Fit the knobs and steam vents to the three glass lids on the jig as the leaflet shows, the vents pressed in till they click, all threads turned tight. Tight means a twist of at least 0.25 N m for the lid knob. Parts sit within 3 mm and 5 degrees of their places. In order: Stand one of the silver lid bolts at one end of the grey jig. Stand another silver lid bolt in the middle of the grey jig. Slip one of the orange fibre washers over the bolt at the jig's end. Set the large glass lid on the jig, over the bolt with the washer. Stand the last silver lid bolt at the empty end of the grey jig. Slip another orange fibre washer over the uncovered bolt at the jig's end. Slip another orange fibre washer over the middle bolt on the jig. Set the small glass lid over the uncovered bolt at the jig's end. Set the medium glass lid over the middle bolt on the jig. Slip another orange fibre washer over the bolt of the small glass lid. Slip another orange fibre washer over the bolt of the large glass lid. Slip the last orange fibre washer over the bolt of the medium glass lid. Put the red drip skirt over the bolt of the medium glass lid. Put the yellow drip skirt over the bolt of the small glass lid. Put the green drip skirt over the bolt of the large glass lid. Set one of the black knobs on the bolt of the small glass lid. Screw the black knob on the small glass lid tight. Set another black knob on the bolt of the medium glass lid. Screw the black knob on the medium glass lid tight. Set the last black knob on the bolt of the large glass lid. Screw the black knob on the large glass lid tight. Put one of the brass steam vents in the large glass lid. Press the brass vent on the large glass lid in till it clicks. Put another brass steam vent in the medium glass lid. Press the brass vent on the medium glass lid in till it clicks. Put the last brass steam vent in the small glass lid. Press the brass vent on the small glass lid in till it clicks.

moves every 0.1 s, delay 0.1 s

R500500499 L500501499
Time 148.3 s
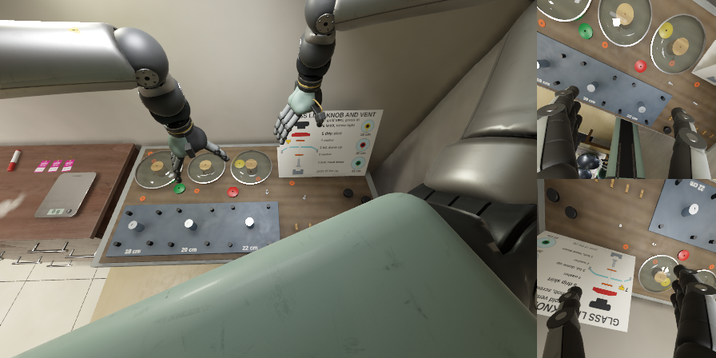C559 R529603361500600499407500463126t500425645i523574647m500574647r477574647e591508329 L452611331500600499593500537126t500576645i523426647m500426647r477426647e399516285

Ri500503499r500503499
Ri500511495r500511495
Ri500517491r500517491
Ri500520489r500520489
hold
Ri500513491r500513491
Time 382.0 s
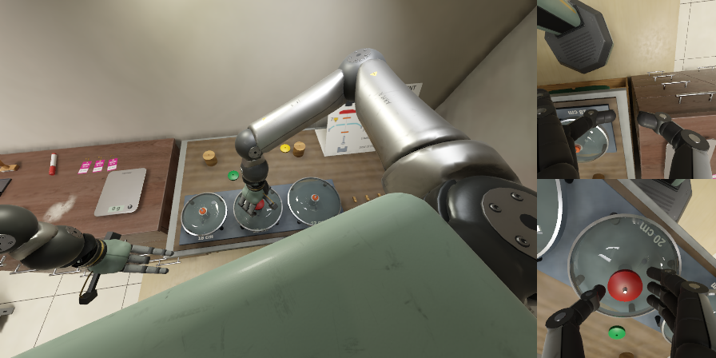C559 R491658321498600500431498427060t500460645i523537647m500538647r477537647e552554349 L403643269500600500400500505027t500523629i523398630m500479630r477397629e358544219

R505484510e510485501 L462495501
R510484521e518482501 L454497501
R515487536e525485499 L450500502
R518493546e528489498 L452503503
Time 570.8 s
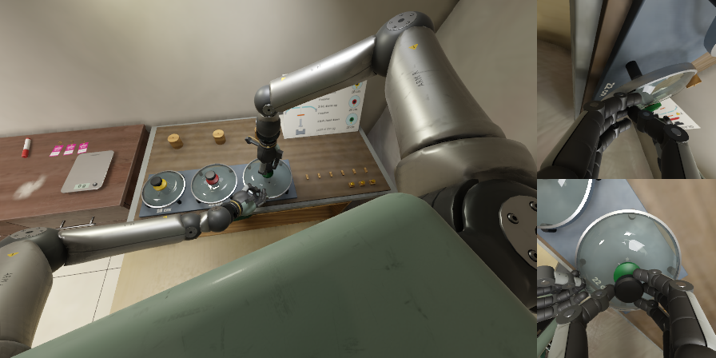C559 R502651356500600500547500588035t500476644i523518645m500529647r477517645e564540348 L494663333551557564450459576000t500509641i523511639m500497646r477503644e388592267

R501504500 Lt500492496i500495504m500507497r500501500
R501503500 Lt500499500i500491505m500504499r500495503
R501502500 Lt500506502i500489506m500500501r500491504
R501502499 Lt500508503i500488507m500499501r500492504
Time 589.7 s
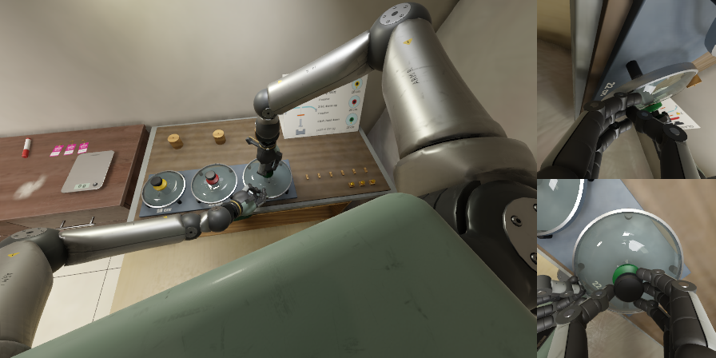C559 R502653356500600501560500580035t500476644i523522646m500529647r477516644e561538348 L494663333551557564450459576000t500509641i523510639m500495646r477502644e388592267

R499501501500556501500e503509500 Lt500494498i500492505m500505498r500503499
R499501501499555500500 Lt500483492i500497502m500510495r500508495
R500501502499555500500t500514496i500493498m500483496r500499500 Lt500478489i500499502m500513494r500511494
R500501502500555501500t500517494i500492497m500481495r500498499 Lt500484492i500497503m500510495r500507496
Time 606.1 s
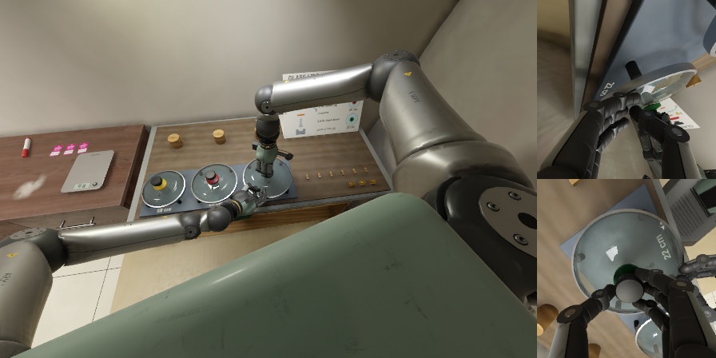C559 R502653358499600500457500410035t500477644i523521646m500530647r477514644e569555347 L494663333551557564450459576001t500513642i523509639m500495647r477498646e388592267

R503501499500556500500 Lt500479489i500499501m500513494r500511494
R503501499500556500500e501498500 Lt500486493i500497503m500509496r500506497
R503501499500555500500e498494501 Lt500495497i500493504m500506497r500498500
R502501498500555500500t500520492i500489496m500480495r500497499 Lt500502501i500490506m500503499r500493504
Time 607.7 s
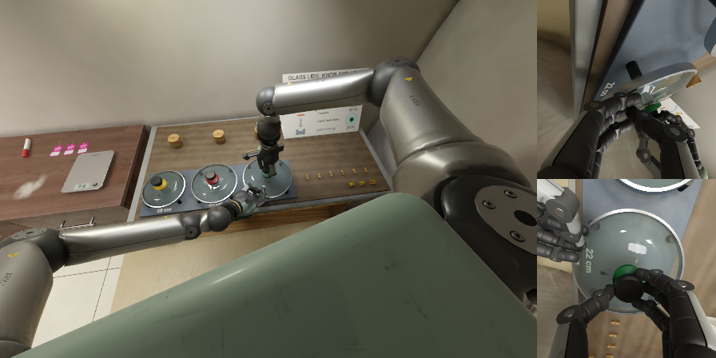C559 R502654356499600500464499593035t500476644i523521646m500529647r477513643e571557347 L494663333551557564450459576000t500509641i523510639m500495646r477502644e388592267

Rt500503499i500498500m500497500r500499500 Lt500504501i500488507
R501501500500499500500t500499500i500501500m500501500r500501500 Lt500491497i500493505m500505498r500504498
R501501500500498500500 Lt500481491i500498502m500511495r500510495
R501501500500497500500t500500499i500501500m500501500r500502500 Lt500479489i500499501m500513494r500511494
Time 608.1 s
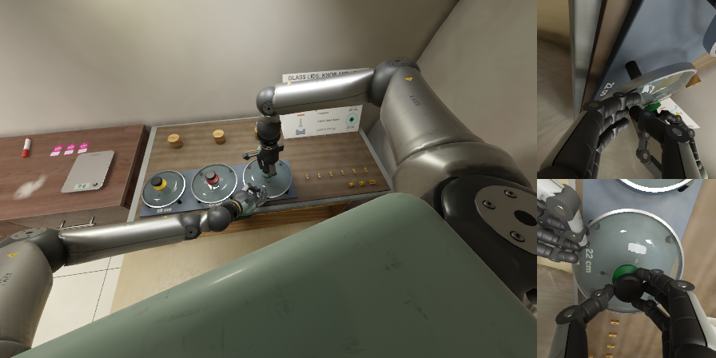C559 R502654356499600501464499593039t500475645i523522646m500531647r477513644e571557347 L494663333551557564450459576000t500511642i523510639m500496646r477500645e388592267

R501501500500496500500t500499500i500501500m500501500r500502500 Lt500486493i500497503m500510496r500506497
R501501500500488499500t500497500i500504500m500504500r500505501 Lt500495497i500494504m500506497r500498501
R501501501500469499500t500493500i500510500m500506500r500512502 Lt500502501i500491506m500503499r500493504
R501501501500453500500t500493500i500511500m500504499r500514502 Lt500508503i500488507m500499501r500490505
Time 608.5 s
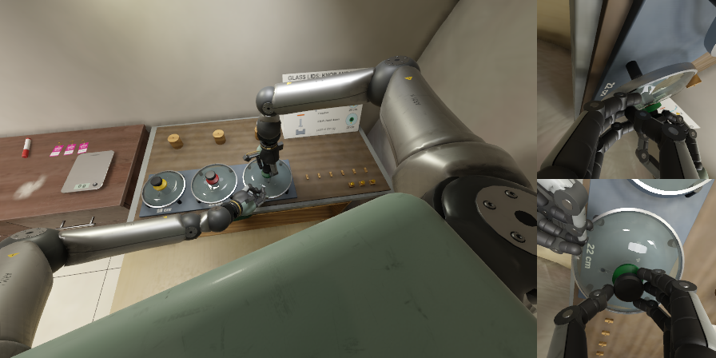C559 R503654357500600500449500586042t500473644i523525646m500533647r477517644e570557347 L494663333551557564450459576000t500507640i523510639m500495646r477506642e388592267

R501501501500446500500t500495500i500507500m500501499r500512502e499489501 Lt500508503i500487507
R501501501501445500500i500502500m500499499 Lt500506502
R499500501501444500500i500499500m500498500r500504501 Lt500497498i500491505m500503499r500501499
R500500501500445499500m500497500e495488501 Lt500486493i500495503m500508496r500507496
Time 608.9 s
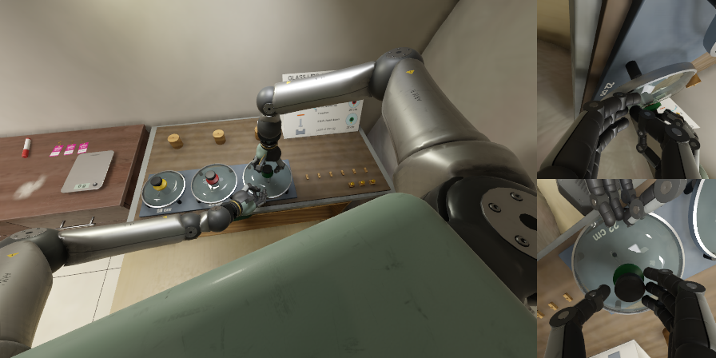C559 R503654357499600501403499524050t500467644i523533646m500535646r477529646e570553347 L494663333551557564450459576001t500514643i523509639m500495647r477498646e388592267

R500501501500446499500m500497500 Lt500478488i500499501m500513493r500511494
R499501501501446500500r500501500 Lt500482490i500498502m500511494
R499501500501444500500m500497500e495488501 Lt500491496i500495504m500508497r500502499
R499500500501445499500 Lt500499500i500492506m500505499r500496503
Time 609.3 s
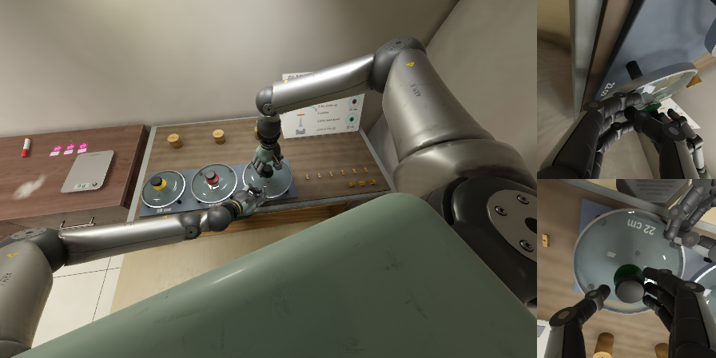C559 R502654358499600501416500445048t500467644i523532646m500533647r477531647e568549348 L494663333551557564450459576000t500506639i523510638m500495646r477508641e388592266

R499501500500445499500 Lt500506502i500489506m500502500r500492504
R499501500500445499500m500497500 Lt500509503i500488507m500500501r500491505
R499501499501444500500e493487500 Lm500499501r500494503
R499501499501445500500 Lt500504502m500500501
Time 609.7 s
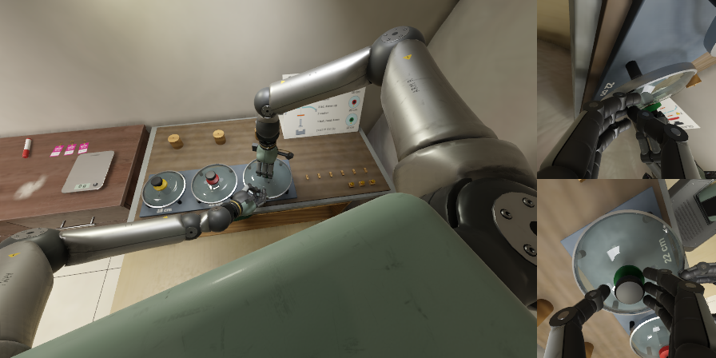C559 R502654358500600501484500401047t500467644i523532646m500532647r477531647e565545348 L494663333551557564450459576000t500511642i523509639m500495646r477500645e388593266

R499501499500445499500 Lt500491497i500493505m500505498r500504498
R499500499500446499500 Lt500481491i500498502m500511495r500509495
R499500499501445500500m500499500 Lt500478489i500499501m500512494r500511494
R500501498501445500500m500499499e498495500 Lt500486493i500497503m500509496r500506497
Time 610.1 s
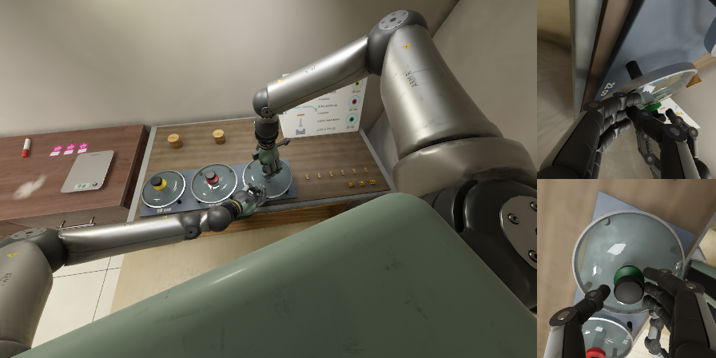C559 R501654358500600501562500421046t500467644i523532646m500531647r477531647e561539348 L494663333551557564450459576000t500508641i523510639m500496646r477504643e388592267

R500501498500444500500e500500500 Lt500495497i500494504m500506497r500499501
R501501498500445499500e501501500 Lt500502501i500491506m500503499r500493504
R501501498501445499500m500501500 Lt500509503i500488507m500500501r500490505
R501500498501446500500e502499500 L500504501m500499501
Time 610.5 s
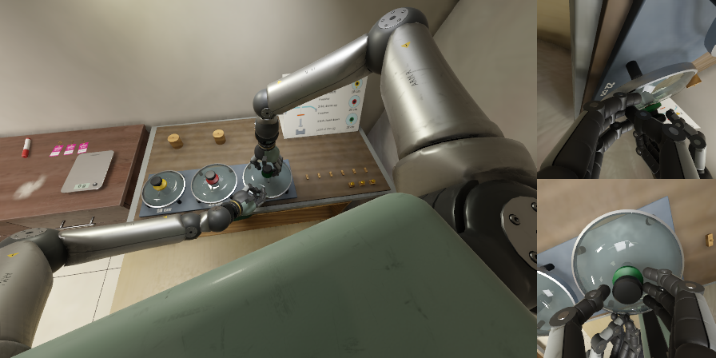C559 R501654357500600501600500492046t500467644i523532646m500530646r477531647e561539348 L494663333551557564450459576000t500508641i523510639m500495646r477504643e388592266

R501501498500445500500
R503502498500445499500t500502500i500498500m500498500r500498500e502502500 Lt500497498i500491505m500503498r500501499
R502501499501445499500t500505500i500494500m500495500r500494500 Lt500486493i500496503m500509496r500507496
R502501499500452500500t500509500i500491500m500491500r500491500 Lt500478489i500499502m500513494r500511494
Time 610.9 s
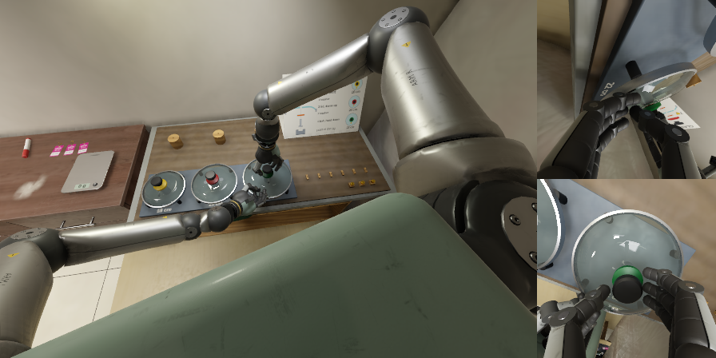C559 R502654356500600501573500568045t500468644i523531646m500531646r477531647e561538348 L494663333551557564450459576000t500512642i523510639m500496646r477499645e388592267

R500500500500472500500t500505500i500497500m500497500r500497500 Lt500482491m500511495
R500501499t500505499i500499499r500499499 Lt500491496i500495504m500508497r500502499
Rt500512496i500496498m500493498r500496498 Lt500499499i500492505m500505498r500496503
Rt500520492i500491497m500487496r500491497 Lt500505502i500488507m500502500r500491505
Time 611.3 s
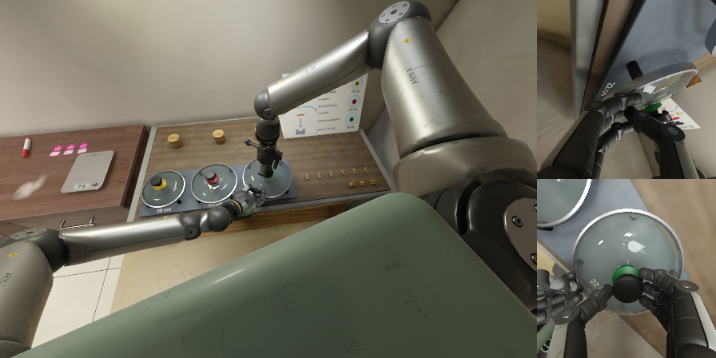C559 R502654356500600501545499589039t500473644i523526646m500529647r477525646e560536348 L494663333551557564450459576000t500506640i523511639m500495646r477507641e388592267

Rt500518493 Lt500509503i500487507m500500501r500491505
R501500500500501500500t500519493i500491498m500482495r500491498 Lr500494503
R501500501500503500500m500481496 Lt500504501r500497501
R500500501500507500500t500519494i500493499 Lt500492496i500493504m500506497r500504497
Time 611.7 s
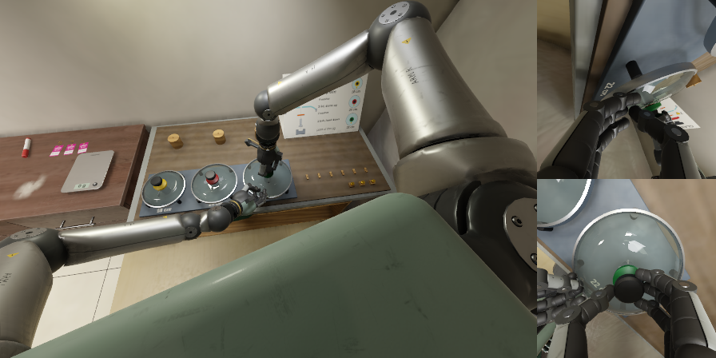C559 R502654356500600501546500589036t500476643i523521645m500530646r477516644e560537348 L494663333551557564450459576001t500513643i523509639m500495647r477499646e388592267

R500500501500516500500i500493499m500480496 Lt500481491i500498502m500511495r500509495
R500500501500533501500m500480495 Lt500479489i500499501m500513493r500511494
R500500501500547501500 Lt500486494i500497503m500509496r500506498
R500500501500552501500 Lt500495498i500493505m500506498r500499501
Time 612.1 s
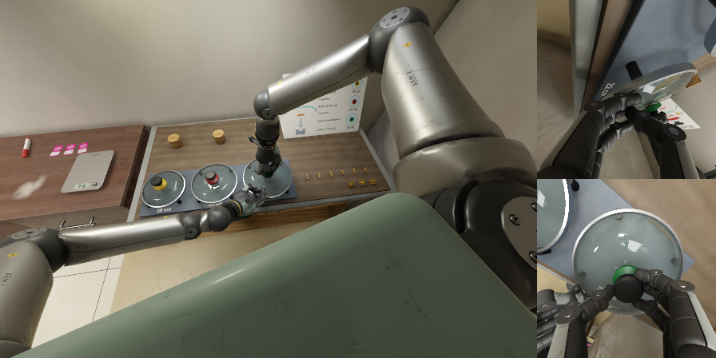C559 R502654356500600501574500567035t500476644i523520645m500529647r477514643e561538348 L494663333551557564450459576000t500506640i523510639m500495646r477507641e388592267

R500501502499553501500 Lt500502501i500490506m500503499r500493504
R500501502499554501500 Lt500508503i500487507m500500501r500490505
R500501503500554500500e502510500 Lt500508503
R501501503500554500500 Lt500506502r500495502
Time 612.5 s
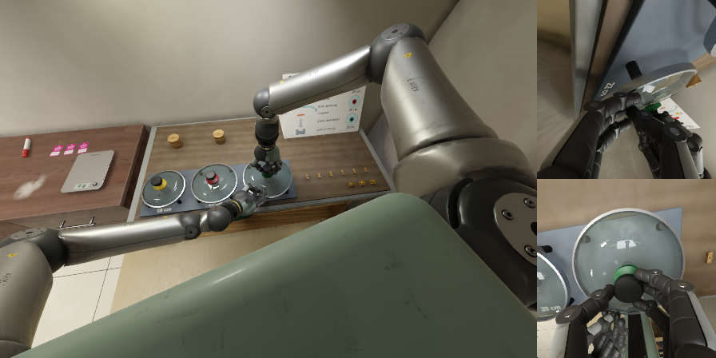C558 R501654357500600500600500495036t500476644i523520645m500529647r477514643e564544348 L494663333551557564450459576000t500510642i523509639m500495646r477501645e388592267

R502501503500554501500 Lt500497499i500491506m500503499r500501499
R502501503500555501500e506508499 Lt500486493i500496503m500508496r500507496
R503501503500548501500 Lt500478488i500500501m500513494r500511494
R503501502500528500500 Lt500482490m500511494
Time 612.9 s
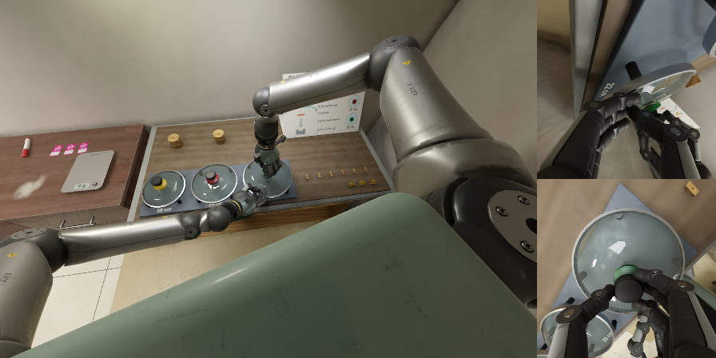C559 R501654357500600500567500425035t500476644i523520645m500529647r477514643e566549348 L494663333551557564450459576000t500509641i523510639m500496646r477502644e388593267

Lt500491495i500495503m500508496r500502499
Lt500499499i500492505m500505498r500496502
Lt500505502i500489506m500502500r500492504
R503501501501507501500 L501504501t500509503i500487507m500499501r500491504
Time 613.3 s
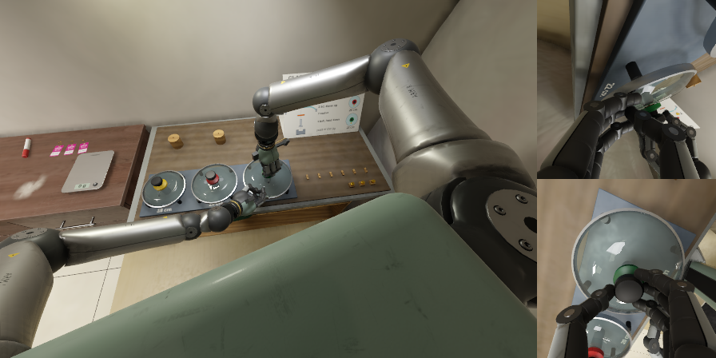C559 R501654357500600500555500417035t500476644i523520645m500529647r477514643e566550348 L494663333551557564450459576000t500507640i523510639m500495646r477505642e388593267

R503501502500525501500
R504501502500541500500 Lt500504502i500488507m500500501r500497502
R504501502500548500500 Lt500491497i500493505m500506498r500504499
R505501502500550500500e505506499 Lt500481490i500498502m500511495r500509495
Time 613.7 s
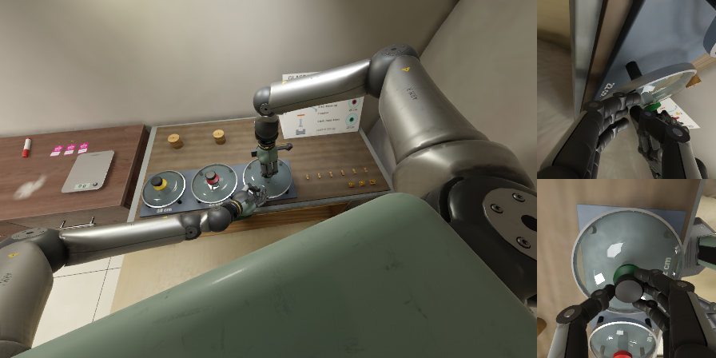C559 R501654358500600500516500401035t500476644i523520645m500529647r477514643e567552348 L494663333551557564450459576001t500514643i523509639m500495646r477498646e388593267

R505501501500549501500e505506499 Lt500478488i500499501m500512494r500511494
R505501500500550500500e507507498 Lt500486493i500496503m500509496r500506497
R504501500500550500500e501499500 Lt500494497i500493505m500506498r500499501
R504501500500544500500e502495500 Lt500502501i500490506m500503500r500493504
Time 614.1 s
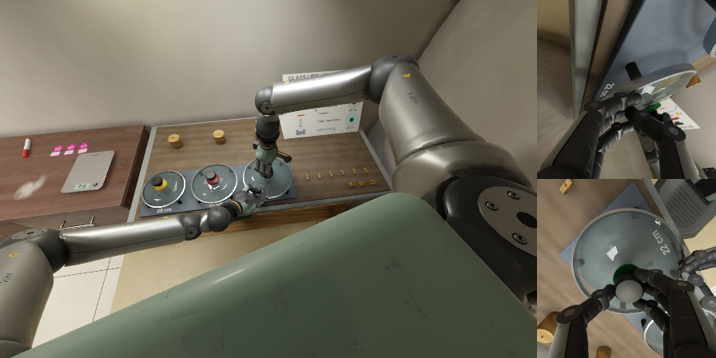C559 R502654358500600500447500415036t500477644i523520645m500530647r477515644e569555347 L494664333551557564450459576000t500506640i523511639m500495646r477508641e388593266

R503501499501526500500 Lt500508503i500487507m500499501r500490505
Li500487507
R502501500 Lm500498501
R502501500500502500500 Lt500497499i500491506m500501500r500501500
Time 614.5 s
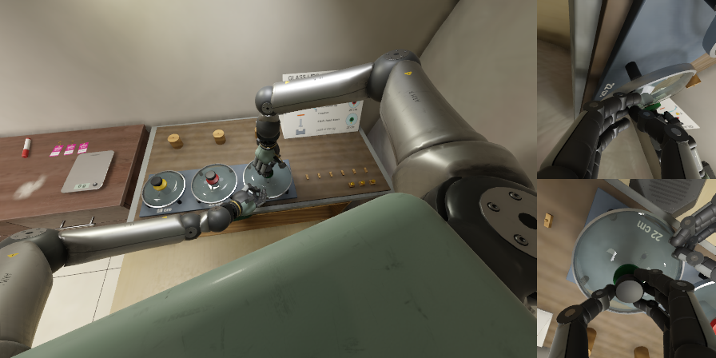C559 R502654358500600501424500435036t500477644i523520645m500530647r477515644e569554347 L494663333551557564450459576000t500513643i523510639m500496646r477499646e388592266

Lt500486493i500495504m500507497r500507496
Lt500478488i500499502m500511495r500511494
Ri500493498m500478494 Lt500482490i500498502
Lt500491495i500494504m500507497r500502499
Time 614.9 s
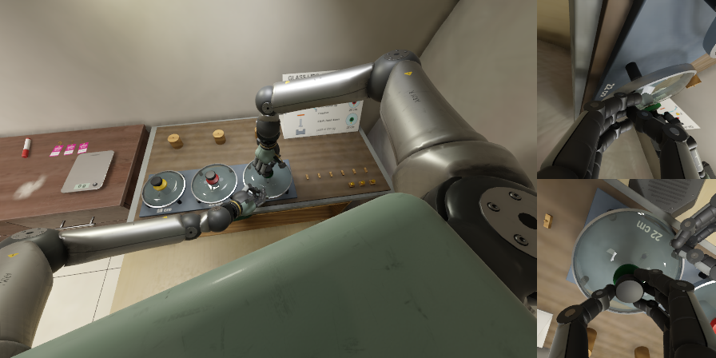C559 R502654358499600500424500436036t500477644i523520645m500530647r477515644e569554347 L494663333551557564450459576000t500507640i523511639m500496645r477506642e388593266

Lt500499499i500491505m500504499r500496503
Lt500505502i500488507m500500501r500492505
L501504501t500508502i500487507m500498501r500491504
Lt500507502
Lt500504501m500499501r500497501
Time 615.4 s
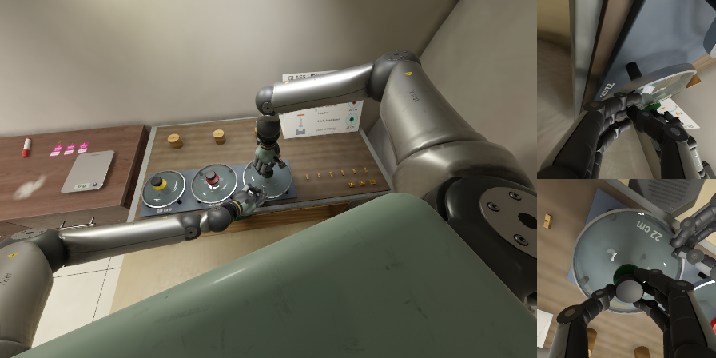C559 R502654358500600501423500436036t500477644i523520645m500530647r477515644e569554347 L494663333551557564450459576000t500511641i523510639m500496646r477501645e388593266

R502501500500500500500 Lt500492497i500493505m500505498r500504498
R502501500500496500500 Lt500481491i500497503m500510496r500510496
R502501500500494500500 Lt500478490i500499502m500512495r500511495
L501501501t500486493i500496503m500509496r500506497
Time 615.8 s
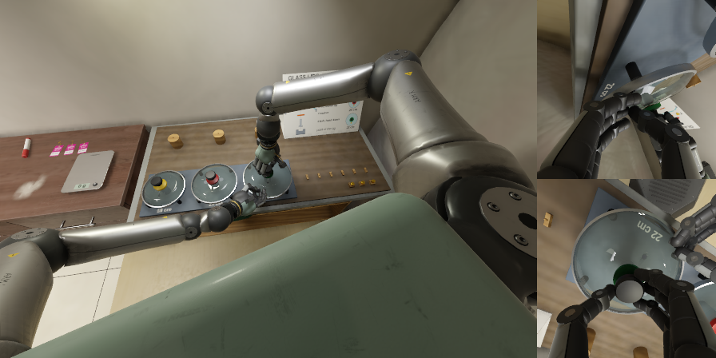C559 R502654358499600500425500433036t500477644i523520645m500530647r477515644e569554347 L494663333551557564450459576000t500510641i523511639m500497645r477502644e388593266

R502501500500498499500 L501499501t500494498i500493505m500506498r500498501
R502501500501497499500 L500496501t500502500i500490505m500503499r500493503
R502501500501497500500 L500493500t500509503i500488506m500500501r500490504
R502501500500498500500 L500492497i500490505
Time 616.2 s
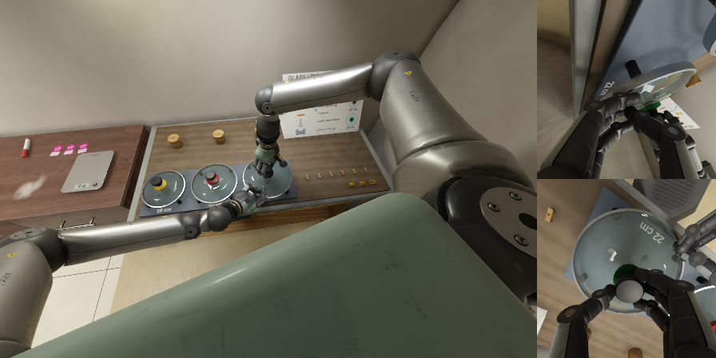C559 R502654358500600500429500430035t500477644i523520645m500530647r477515644e569554347 L494662333551557564450459576000t500507640i523507641m500494647r477505643e387592266

Rt500512496i500495498m500485496r500499500 L499491493t500505502i500495503m500501500r500496502
Rt500503499i500499499m500496499 L498491491t500492497i500503499m500506497r500503499
Rt500499500i500501500m500501500r500501500 L497491490t500482491i500509495m500512494r500509496
L497491489t500479489i500511494m500512493r500511494
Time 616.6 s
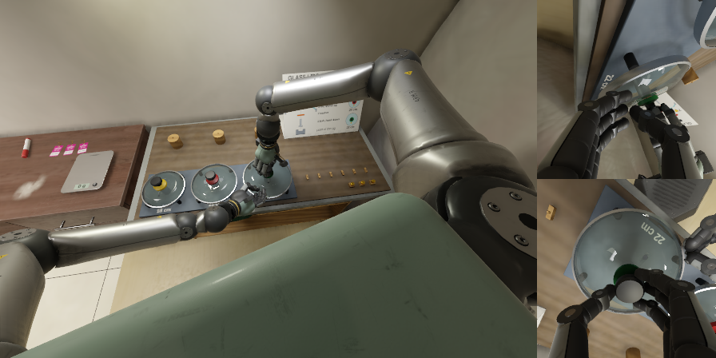C559 R502654358499600500430500428036t500477644i523521645m500531647r477515644e569554347 L493658331551557564450459576000t500512642i523499646m500496647r477499645e385590265

Rt500499500r500501500 L498491489t500486493i500506497m500510495r500506497
Rt500499500i500501500m500499500r500501500 L498493491t500495498i500499501m500507497r500499501
Rt500496500i500503500m500503500r500504500 L499496494t500503501i500493504m500505499r500493504
Rt500491500i500510500m500506499r500514501 Lt500509503i500490505m500501500r500490505
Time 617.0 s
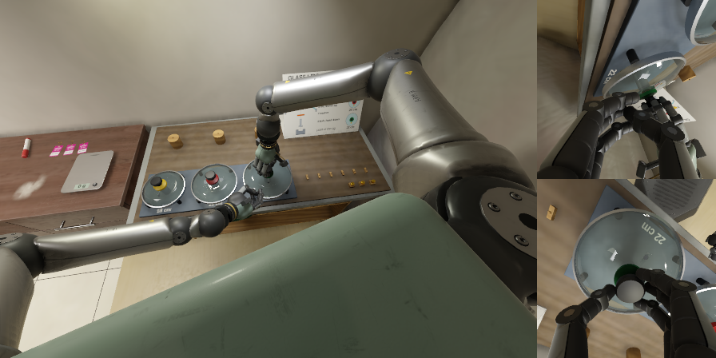C559 R502654358500600500430500428040t500475644i523522646m500533647r477517644e569554347 L492654327551557564450459576000t500505640i523508641m500494647r477507641e382589263

Rt500489501i500515501m500509499r500521502 L500500498t500509503
Ri500512501m500506500r500522502 Lt500506502
Ri500506501m500502500r500510502 Lt500497499i500501499m500504498r500501499
Rt500497500i500501500m500498500r500501501 Lt500486494i500507497m500509496r500507497
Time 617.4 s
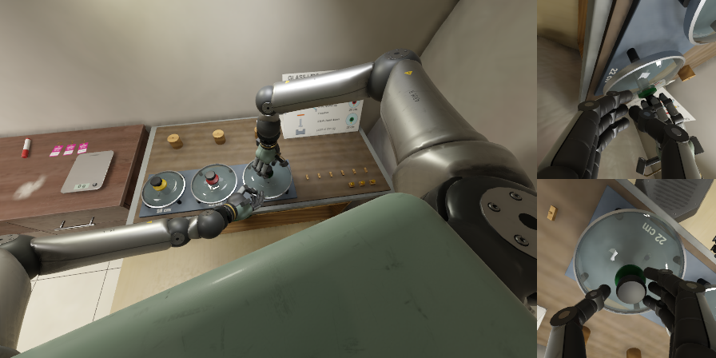C559 R502654358500600500430500428056t500467645i523534646m500540647r477534646e569554347 L491653326551557564450459576001t500513643i523498646m500495647r477498646e382588262

Ri500499500m500496500 Lt500478489i500511494m500513494r500511494
Rm500496500 Lt500482490
Rt500499500m500496500 Lt500491495i500502499m500509496r500502499
R500499499 L493497496498499502500t500499499i500495502m500506497r500496502e495490502
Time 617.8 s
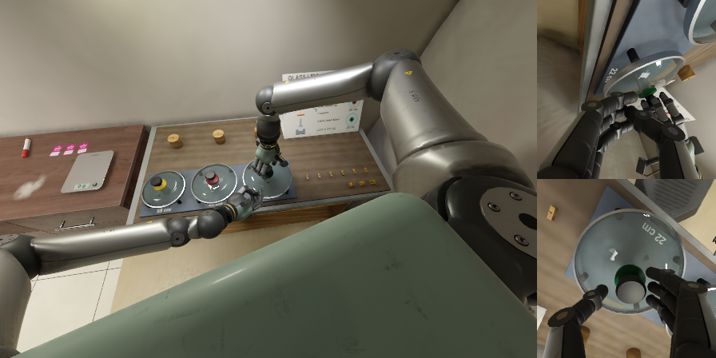C559 R502654358500600500430500428056t500464645i523536647m500538647r477536647e569554347 L491653326551557564450459576000t500505640i523507641m500495647r477507641e382589262

R500498499 L482492492494498504500t500506502i500491505m500503499r500491505e487479500
R500496499 L471486488491498505500t500508503i500491504m500501500r500491504e481468497
R500495499 L463482485488498507500t500507502i500494503e479458497
R500494499 L458482483486497508500t500503501r500497501e481454497
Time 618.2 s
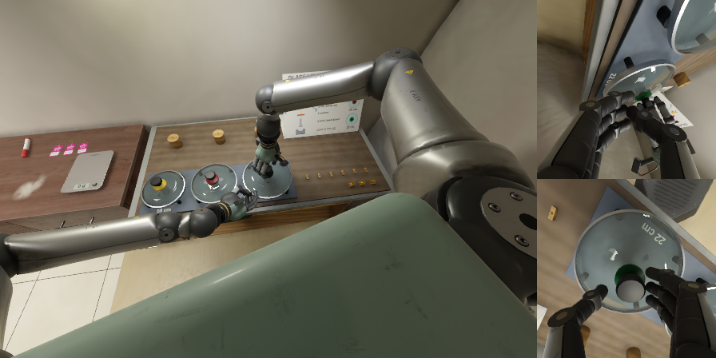C559 R502653358500600500430500428054t500464645i523535647m500535647r477535647e569553347 L484650323547565560450463578000t500510642i523501644m500495647r477501645e377581261

R501494499 L457484482486497509500t500492496i500504498m500506497r500504498e485455498
R501493499 L459489483485497509500t500481491i500510495m500511494r500510495e491458502
R500493499e499490501 L461494484485496509500t500479490i500511495m500513494r500511495e496464504
R500493499e498487501 L461497485484496510500t500486493i500506497m500510495r500506497e499468506
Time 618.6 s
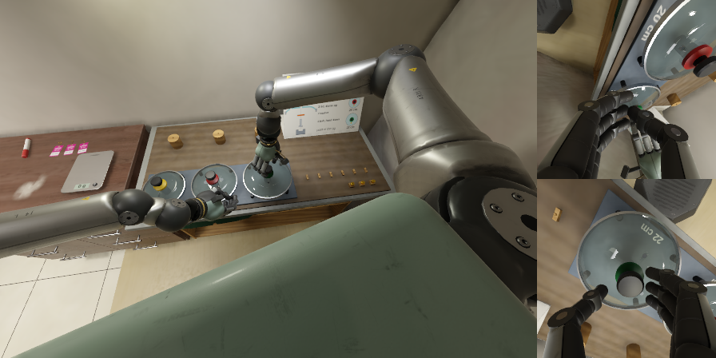C559 R502650358500600500430500429054t500464645i523535647m500535647r477535647e570552347 L466644316535580548451473583000t500509641i523502644m500496646r477502644e370563260

R500493499e498488500 L462499484484496510500t500495498i500499501m500508497r500499501e501472506
R500493499e499489500 L463500485484496510500t500503500i500493503m500505498r500493503e501476506
R501492499e501494500 L463501484484497510500t500509503i500490505m500501500r500490505e501480505
R501493499e501496500 L461501484485497509500t500508503e500482500
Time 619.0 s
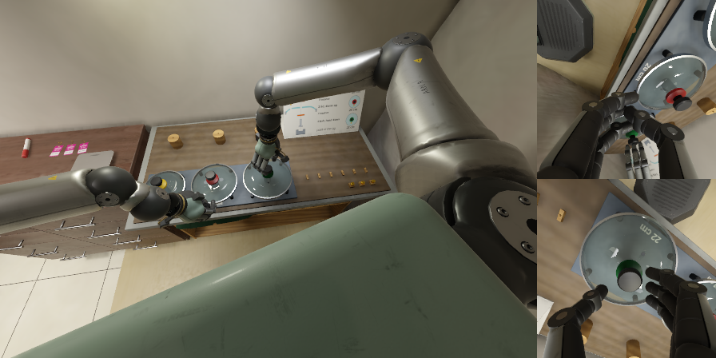C559 R502647358500600500430500429054t500464645i523535647m500535647r477535647e569547347 L449643309521593530449484585000t500506640i523506642m500494647r477505642e369551261

R500494499 L459501483487497508500t500506502e497485494
R500496499 L456502481488497508500t500497499i500501499m500504498r500501499
L455503481489497507500t500486493i500507496m500509495r500507496
R500500499 L461502483490498506500t500478489i500511494m500513493r500511494
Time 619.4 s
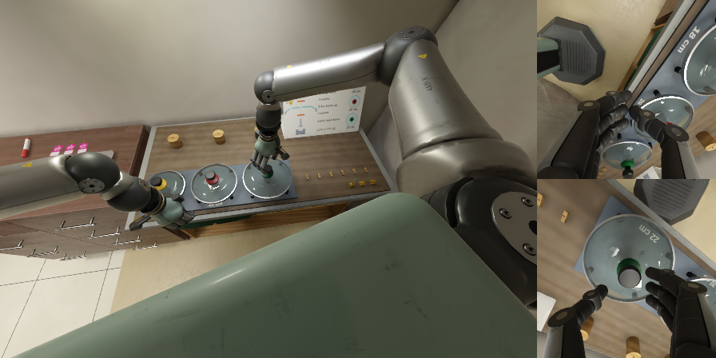C559 R502644358500600500430500428054t500464645i523535647m500535647r477535647e569545347 L430643302507599511447494584000t500513643i523498646m500495647r477498646e367545257

L469502486492499505500t500482491m500512495
L481502491495499503500t500491495i500502499m500509496r500502499
Lt500499499i500496503m500507498r500496503
Lt500506502i500491505m500503499r500492505
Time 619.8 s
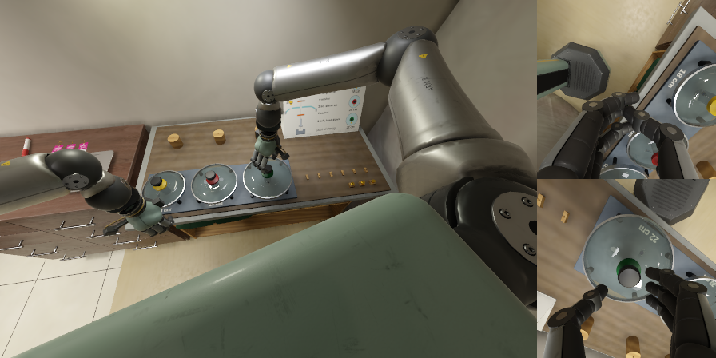C559 R502644358500600500430500428054t500464645i523535647m500535647r477535647e570545347 L416644296501600500445500583000t500504640i523508641m500494647r477508640e365544253

Lt500509503i500491505m500501500r500491505
Li500494503
Lt500504501i500497501m500501500r500497501
Rt500499500i500501500m500501500r500501500 L500500499t500492496i500504498m500507497r500504498
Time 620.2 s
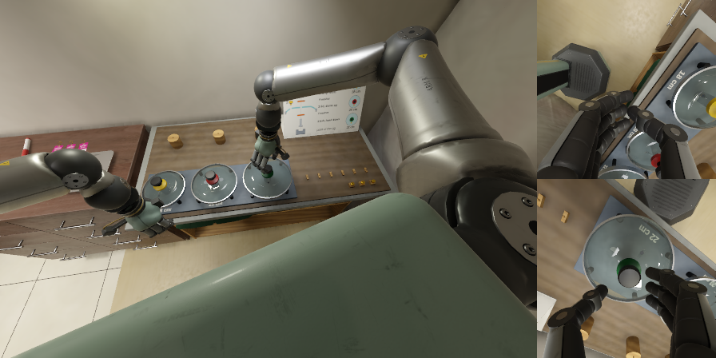C559 R502644358500600500430500428054t500464645i523535647m500535647r477535647e570545347 L416644296500600500445501583000t500512642i523499646m500494647r477499646e365544253

Rt500492503i500511501m500507502r500511501 Lt500481491i500510495m500512495r500510495
Rt500478504i500536499m500521503r500536499 Lt500479489i500511494m500513493r500511494
Rt500468502i500555490m500532501r500554491 Lt500483491m500512494
Rt500470499i500554483m500532498r500554483 Lt500486492i500503498m500513494r500503498
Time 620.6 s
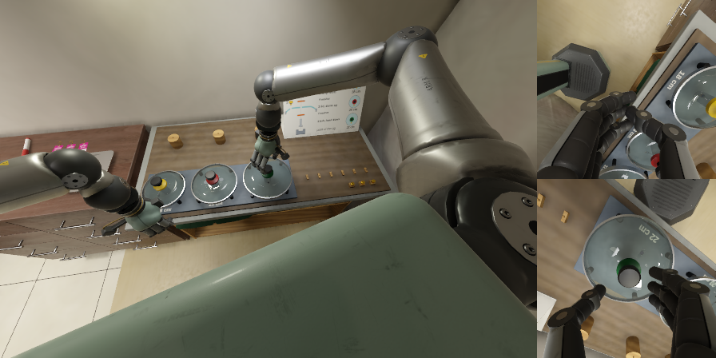C559 R502644358500600500430500428068t500457647i523546648m500542649r477546648e570545347 L416644296500600500445500583000t500506640i523506642m500495647r477506642e365544253

Ri500530488r500531486 Lt500489493m500513494
Rt500487496i500515491r500516489 Lt500489492
Ri500508494r500509493 Lt500490492
Ri500506495r500506495 Lm500513493
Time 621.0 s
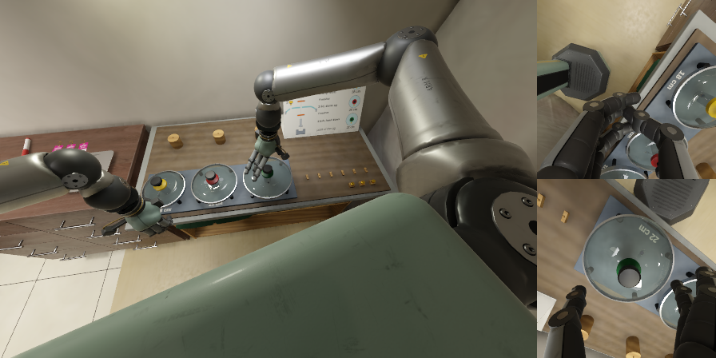C559 R502644358500600500430500428126t500429647i523596634m500573647r477596634e570545347 L416644296500600500445500583000t500504639i523509640m500494647r477509640e365544253

Ri500504496r500504497 Lt500495495i500498501m500511495r500498501 B500502498
Lt500501499i500495503m500507497r500495503 B500509488
Lt500507502i500492504m500503499r500492504 B499521471
Lt500512505i500490505m500500501r500490505 B499533455
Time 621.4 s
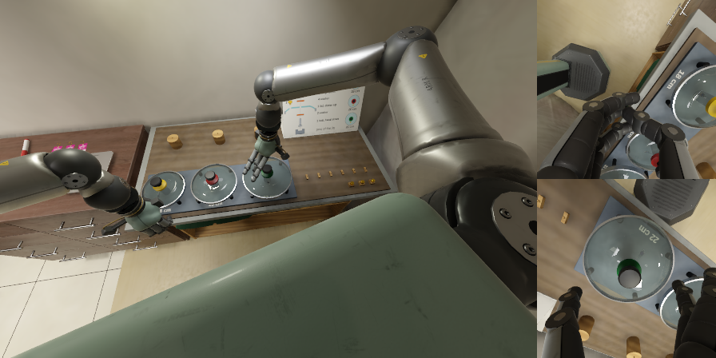C559 R502644358500600500430500428126t500425645i523602630m500574647r477603629e569545347 L415644296500600500445500583000t500504638i523507641m500494647r477508641e364544252

Lm500499501 B500541444
Lt500507503i500496502m500499500r500496502 B500547437
Lt500493497i500504498m500506497r500503498 B500547437
Lt500482491i500509495m500512494r500509495 B500542442
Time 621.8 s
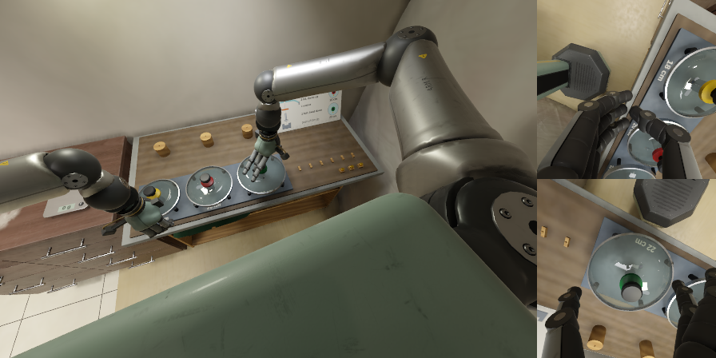C559 R502643358500600500430500428126t500424645i523602629m500574647r477603629e569545348 L416644296500600500445500583003t500514642i523499646m500493647r477499646e365544253

Lt500479490i500511495m500513494r500511495 B500533452
Lt500484492i500507496r500507496 B500522468
Lt500493497i500500501m500508496r500501500 B500510486
Lt500501500i500495503m500505498r500495503
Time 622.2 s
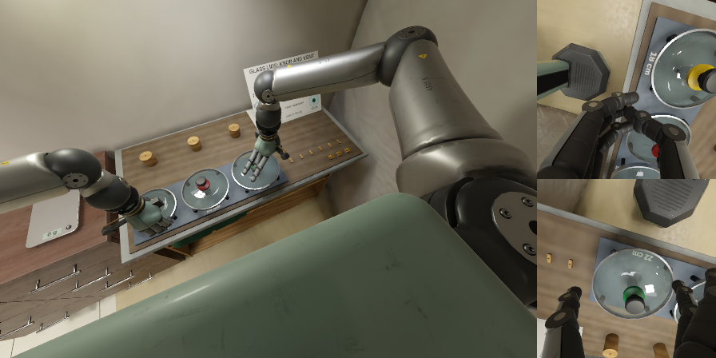C559 R503644358500600500430500428126t500424645i523602629m500574647r477603629e570545348 L416644297501600500445501583000t500505639i523508641m500495646r477508641e366544253

Lt500507503i500491505m500502500r500491505
Lt500510504i500491504m500500501r500491505
hold
Lt500503501i500498500m500502499r500498500
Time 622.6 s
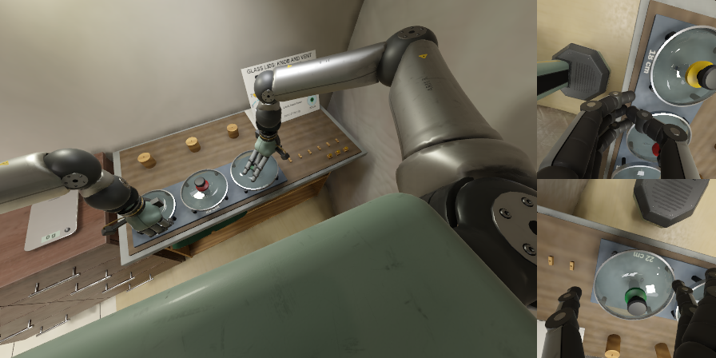C559 R502644358500600500430500428126t500424645i523602629m500574647r477603629e569545347 L416644296500600500445500583000t500509641i523501645m500494647r477501645e365544252

L500501499t500490495i500505497m500508496r500505497
Lt500480489i500510494m500513493r500510494
Lt500480490i500510495m500512494r500510495
Lt500488495i500504498m500509496r500504498
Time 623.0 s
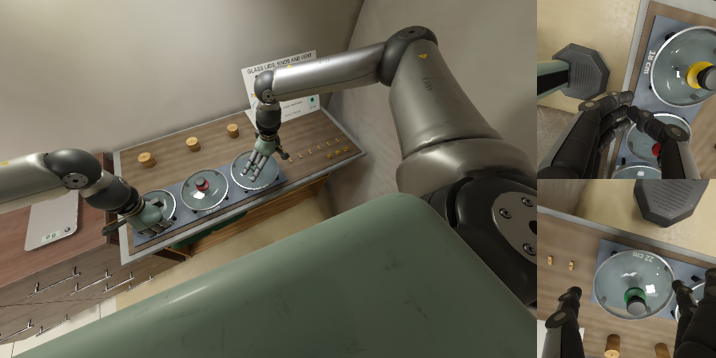C559 R502644358500600500430500428126t500424645i523602629m500574647r477603629e570545347 L416644296500600500445500583000t500508640i523503643m500496646r477503643e365544253

R502501500t500502500m500499500 Lt500497499i500497502m500506497r500497502
R512501504500496500500t500505500m500495500 Lt500504502i500492504m500504499r500492504
R525502509500491500500t500509500m500492500 Lt500509504i500491505m500501500r500491505
R538502515500487500500t500510500m500490499 Lt500508503r500493503
